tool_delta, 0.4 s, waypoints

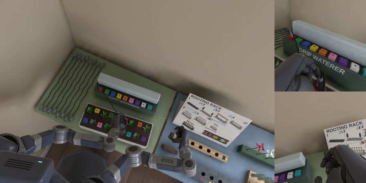R 301 1177 214, -56 62 54, 70 1 72, 11, tips 18 28 107, 17 66 108, 6 44 74, -10 40 66, -21 39 59. L 38 1338 318, 65 67 35, 44 3 -90, 2, tips 19 -35 107, 18 -58 108, 7 -45 62, -10 -43 56, -22 -42 51. Base. Camera 1477, 8 93 36, 100 -8 0

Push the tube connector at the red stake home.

R500500500500500500501t500499500i500500500m500500500r500500500l500500500 L497501504497495496498t502477485i505521485m500500501r500500500l501501500 B500500500
